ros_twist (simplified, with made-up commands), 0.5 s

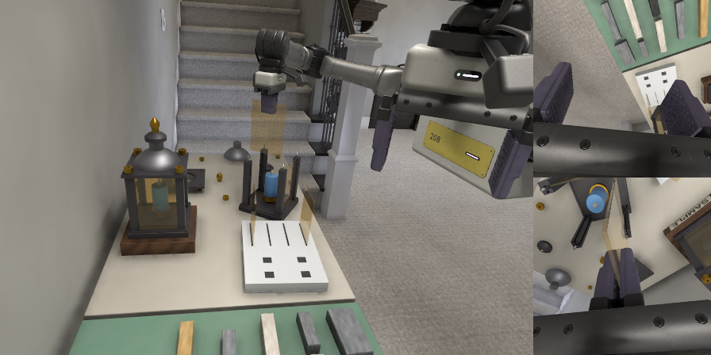R 465 -308 355, 0 1 -100, 67 74 0, 3. L 498 382 483, 0 0 -100, 77 -64 0, 94. Base. Camera 741 629 603, -26 -86 -43, -96 26 7

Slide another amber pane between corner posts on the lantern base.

right_twist: {linear: {x: 0.000, y: -0.006, z: -0.021}, angular: {x: 0.00, y: 0.00, z: 0.05}}
right_gripper: {position: 0.000}
left_twist: {linear: {x: 0.000, y: 0.000, z: 0.000}, angular: {x: 0.00, y: 0.00, z: 0.00}}
left_gripper: {position: 0.094}
cmd_vel: {linear: {x: 0.000, y: 0.000}, angular: {z: 0.000}}
